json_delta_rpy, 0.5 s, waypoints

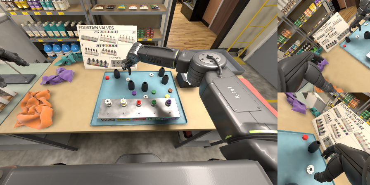R 634 65 90, 0 0 -100, 83 56 0, 49, tips 13 9 104, 20 70 105, 6 70 105, -8 34 55, -18 33 50. L 382 402 307, 0 0 -100, -100 0 0, 81, tips 13 10 103, 18 -89 104, 3 -89 105, -11 -90 102, -24 -88 86. Base. Head -1 53. Camera 127 0 527, 60 -2 -80, -2 -100 0

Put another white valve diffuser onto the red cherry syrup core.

{"right": {"position": {"x": -1.5, "y": 0.5, "z": -70.4}, "grip": 0.37, "thumb": {"thumb_x": 0.1, "thumb_y": 10.2, "thumb_z": -0.5}, "index": {"index_x": 0.0, "index_y": -7.1, "index_z": -0.5}, "middle": {"middle_x": 0.0, "middle_y": -7.0, "middle_z": -0.4}, "ring": {"ring_x": -0.1, "ring_y": 0.2, "ring_z": -0.6}, "little": {"little_x": 0.1, "little_y": 0.0, "little_z": -1.0}}, "left": {"position": {"x": 0.0, "y": 0.0, "z": -0.1}}, "base": {"forward": 0.0, "left": 0.1, "turn_left": 0.0}}
